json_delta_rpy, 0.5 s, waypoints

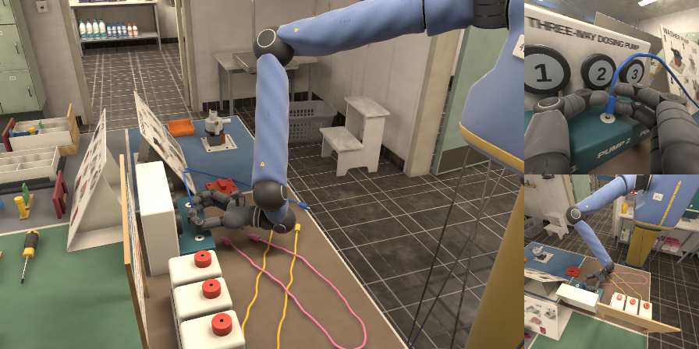R 808 -409 100, 87 -50 -1, -49 -86 10, 6, tips 0 -16 158, 15 12 161, -15 14 161. Base. Camera 900 581 764, -26 -83 -49, -96 29 0

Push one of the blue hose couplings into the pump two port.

{"arm": {"position": {"x": 0.8, "y": 0.4, "z": -5.6}, "rotation": {"roll": 0.7, "pitch": -0.3, "yaw": 0.0}, "grip": 0.00, "thumb": {"thumb_x": 0.0, "thumb_y": 15.0, "thumb_z": -9.0}, "index": {"index_x": 0.0, "index_y": -14.0, "index_z": -8.0}, "middle": {"middle_x": 0.0, "middle_y": -14.3, "middle_z": -7.8}}, "base": {"forward": 0.4, "left": 0.5, "turn_left": 0.0}}
